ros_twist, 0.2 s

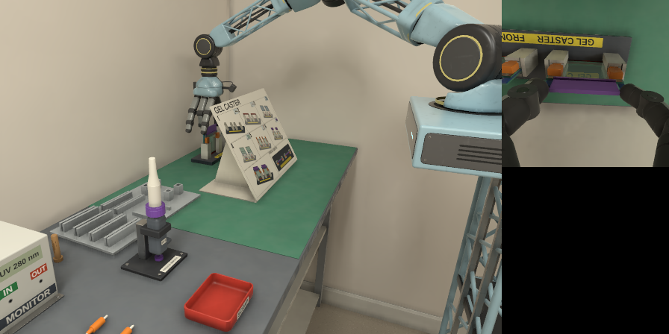R 833 -312 135, -2 0 -100, 5 100 0, 79, tips 0 -53 176, 30 107 170, 0 49 178, -30 107 170. Base. Camera 245 932 468, 30 -89 -34, -94 -33 3

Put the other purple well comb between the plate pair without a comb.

twist: {linear: {x: 0.000, y: 0.000, z: 0.000}, angular: {x: 0.00, y: 0.00, z: 0.00}}
gripper: {position: 0.094}
thumb: {thumb_x: 0.000, thumb_y: -0.005, thumb_z: 0.001}
index: {index_x: 0.000, index_y: 0.060, index_z: -0.040}
middle: {middle_x: 0.000, middle_y: 0.026, middle_z: 0.000}
ring: {ring_x: 0.000, ring_y: 0.061, ring_z: -0.041}
cmd_vel: {linear: {x: 0.000, y: 0.000}, angular: {z: 0.00}}
